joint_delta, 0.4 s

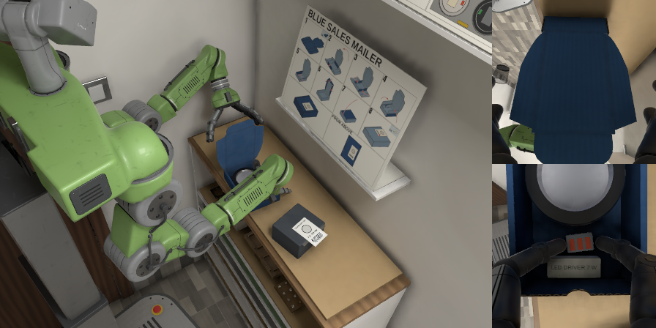R joints -1 -21 70 45 56 -107 52, 509 -98 890, 10 37 -92, 96 -28 0, 32, tips 18 -16 143, 18 33 147, -18 104 128, -18 -104 128. L joints 3 20 42 48 117 -161 -109, 560 67 1046, -18 -64 -75, 96 -27 0, 126, tips 19 91 136, 18 -91 136, -18 -91 135, -18 91 135. Torso joints 783. Base. Camera -164 -756 2050, 47 50 -73, 73 -69 0

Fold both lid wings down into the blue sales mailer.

R514475548510537457520503t500497502i500501501m500500500r500500500 L500499501500501499501500t499489508i500512508m500510507r500489508 B500500500
